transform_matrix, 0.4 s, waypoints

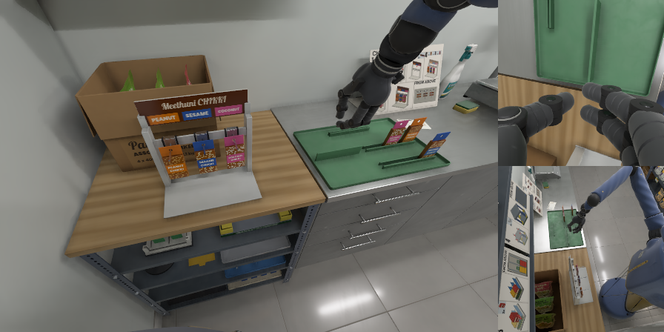R 753 -83 213, 29 20 -94, -79 -50 -35, 8, tips 0 -20 177, 15 11 178, -15 10 178. Base. Camera 134 20 553, 68 23 -70, 31 -95 0
matrix: 0.535 -0.793 0.291 0.753 -0.845 -0.497 0.199 -0.083 -0.014 -0.352 -0.936 0.213; gripper: 0.008; thumb: 0.000 -0.020 0.177; index: 0.015 0.011 0.178; middle: -0.015 0.010 0.178
base: 0.000 0.000 0.000

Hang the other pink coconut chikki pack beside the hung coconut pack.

matrix: 0.531 -0.797 0.288 0.846 -0.847 -0.497 0.188 -0.200 -0.007 -0.344 -0.939 0.196; index: 0.015 0.010 0.179
